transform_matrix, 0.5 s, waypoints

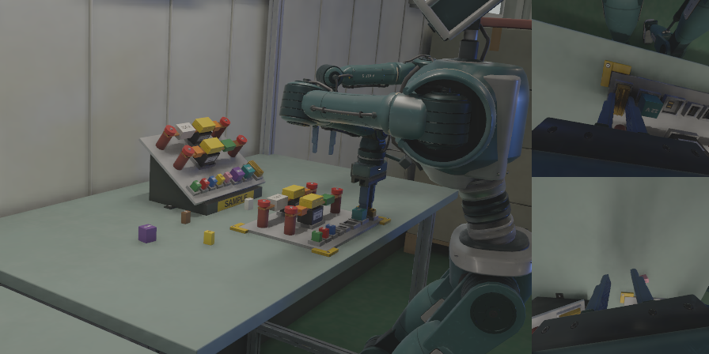R 398 -347 127, 0 0 -100, -100 -7 0, 36. L 228 -141 30, 0 1 -100, 24 97 1, 19. Base. Camera -12 1431 480, 30 -92 -24, -94 -32 7
right matrix: 0.068 -0.998 0.000 0.398 -0.998 -0.068 -0.005 -0.347 0.005 0.001 -1.000 0.127; gripper: 0.036
left matrix: -0.971 0.240 0.004 0.228 0.240 0.971 0.006 -0.141 -0.003 0.007 -1.000 0.030; gripper: 0.019
base: 0.000 0.000 0.000

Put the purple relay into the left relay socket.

right matrix: 0.068 -0.998 0.000 0.398 -0.998 -0.068 -0.005 -0.347 0.005 0.000 -1.000 0.127
left matrix: -0.971 0.240 0.005 0.228 0.240 0.971 0.006 -0.141 -0.004 0.007 -1.000 0.038; gripper: 0.034
